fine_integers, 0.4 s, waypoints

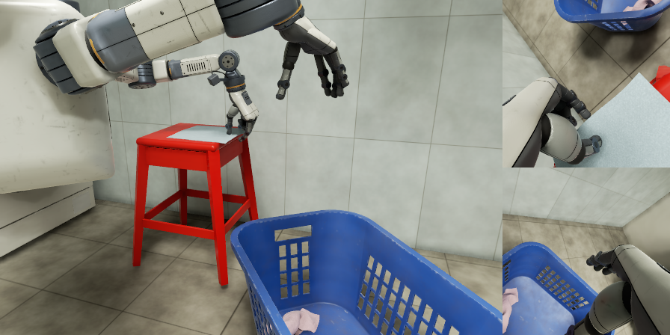R 457 -150 631, -1 0 -100, 100 4 -1, 96, tips 15 -12 123, 21 106 124, 4 106 125, -13 107 122, -28 104 102. L 487 280 456, -17 44 -88, -60 67 45, 14, tips 16 -27 124, 15 -69 125, 6 -44 74, -10 -41 66, -22 -39 60. Camera 46 -766 715, 41 86 -31, 90 -43 -1
45725,-14970,63079,-21729,-22665,129,9600,1497,-1205,12306,2111,10565,12424,396,10632,12532,-1254,10668,12163,-2815,10436,10223,48733,27988,45578,10270,-28587,-7610,1450,1610,-2657,12443,1542,-6863,12521,626,-4350,7412,-1025,-4059,6567,-2166,-3880,5978

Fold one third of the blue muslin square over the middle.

45738,-14969,63080,-21725,-22665,135,9600,1492,-1200,12307,2112,10562,12425,393,10631,12533,-1256,10666,12164,-2816,10434,10224,48394,28400,45807,9607,-27422,-9817,566,1490,-3247,12447,1549,-6328,12520,615,-4381,7349,-1040,-4049,6508,-2098,-3921,5904
